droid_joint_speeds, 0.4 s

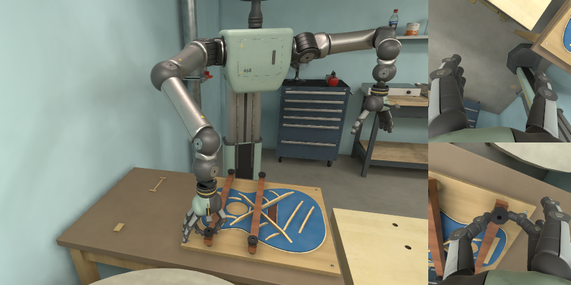R joints 84 34 -120 66 -57 8 -143, 604 -317 80, 1 0 -100, -1 -100 0, 25, tips 0 -23 144, 23 78 145, 0 20 146, -23 77 145. L joints 133 81 -137 127 -83 2 -137, 371 415 276, -1 1 -100, 0 -100 -1, 126, tips 0 76 145, 23 -74 147, 0 -74 147, -23 -74 147. Torso joints 931. Base. Camera 1226 -391 670, -90 15 -41, 17 98 -3

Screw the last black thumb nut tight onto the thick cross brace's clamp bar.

[-0.23, 0.05, 0.50, -0.10, -0.28, -0.27, 1.81, 0.92, 0.000, 0.000, 0.000, 0.000, 0.000, 0.000, 0.000, 0.000, 0.000, 0.000, 0.000, 0.000, 0.00, 0.00, 0.00, 0.00, 0.00, 0.00, 0.00, 0.00, 0.000, 0.000, 0.000, 0.000, 0.000, 0.000, 0.000, 0.000, 0.000, 0.000, 0.000, 0.000, 0.000, 0.000, 0.000, 0.000]
